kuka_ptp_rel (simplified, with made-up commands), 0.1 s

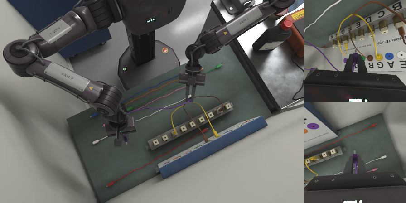R joints 134 65 -131 115 -71 -4 -29, 507 -341 225, 36 -10 -93, -27 -96 -1, 12. L joints 91 40 -111 130 -24 -54 107, 474 -13 185, 73 -41 -55, 57 81 14, 12. Torso joints 735. Base. Camera 602 -259 1143, -19 9 -98, 44 90 0

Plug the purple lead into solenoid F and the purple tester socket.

R: PTP_REL {A1 -1.78, A2 1.71, A3 2.13, A4 -1.79, A5 -0.05, A6 0.37, A7 -5.66}
R: GRIP(0.0)
L: PTP_REL {A1 1.41, A2 -4.43, A3 -6.19, A4 -2.75, A5 11.85, A6 -2.09, A7 -2.66}
L: GRIP(0.0)
